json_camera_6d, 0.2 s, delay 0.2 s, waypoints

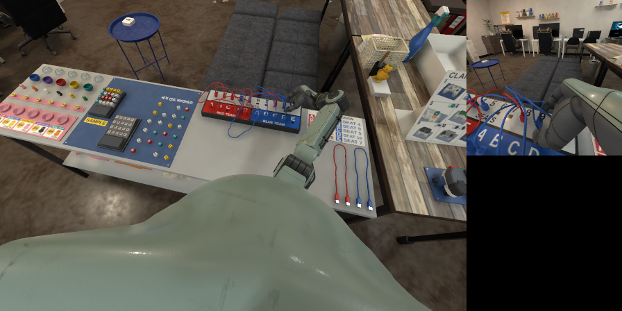R 265 -251 914, -57 25 78, 23 -86 45, 28, tips 19 24 148, 19 89 150, 8 52 88, -13 49 80. Base. Camera 758, 0 -47 -88
{"arm": {"position": [0.265, -0.251, 0.914], "rotation": [-0.787, -0.435, -0.438, 0.228, -0.864, 0.449], "gripper": 0.028, "thumb": [0.019, 0.024, 0.148], "index": [0.019, 0.089, 0.150], "middle": [0.008, 0.052, 0.088], "ring": [-0.013, 0.049, 0.080]}, "base": [0.000, 0.000, 0.000]}

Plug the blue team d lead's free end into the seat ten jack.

{"arm": {"position": [0.259, -0.248, 0.922], "rotation": [-0.785, -0.438, -0.437, 0.230, -0.862, 0.451], "gripper": 0.028, "thumb": [0.020, 0.024, 0.148], "index": [0.019, 0.089, 0.150], "middle": [0.008, 0.053, 0.089], "ring": [-0.013, 0.049, 0.080]}, "base": [0.000, 0.000, 0.000]}
